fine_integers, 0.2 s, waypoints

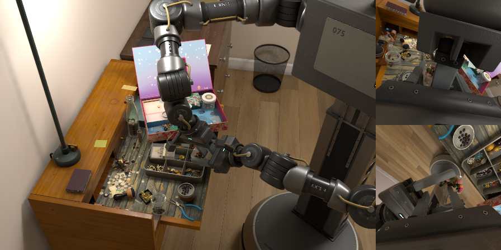R 437 -220 943, -33 36 -87, 4 -92 -39, 45. L 451 -254 939, 20 -88 -43, -92 -33 24, 61. Camera 1059 330 1848, -50 -53 -69, -73 69 0
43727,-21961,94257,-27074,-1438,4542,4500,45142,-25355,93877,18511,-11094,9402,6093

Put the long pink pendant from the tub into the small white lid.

43601,-21478,94064,-27898,-176,4993,4507,45227,-25111,94058,17774,-10463,9716,5204
